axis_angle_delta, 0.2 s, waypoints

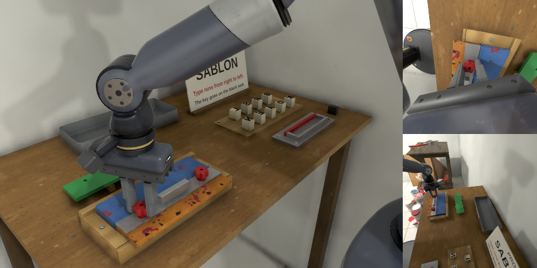R 450 327 70, 0 -1 -100, 88 48 0, 26. Base. Camera 44 571 455, 64 -61 -47, -69 -72 -1

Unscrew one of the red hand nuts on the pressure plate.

position: 0.0 0.0 0.0; rotation: 0.00 0.00 1.00 29.5; gripper: 1.6
base: 0.0 0.0 0.0
